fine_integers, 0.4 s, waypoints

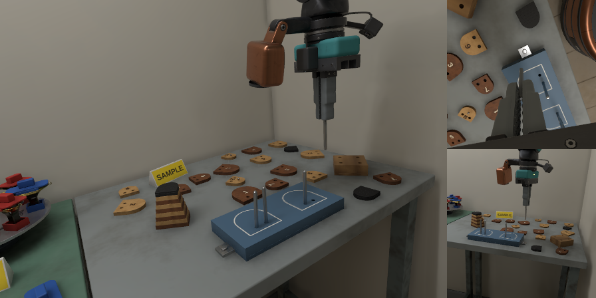R 557 106 171, 1 -1 -100, -97 -24 0, 5. Camera 93 328 263, 96 -7 -28, -10 -99 -11
55724,10641,17110,24677,-19414,156,470

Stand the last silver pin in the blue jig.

52026,14865,10825,26628,-16749,-3,50
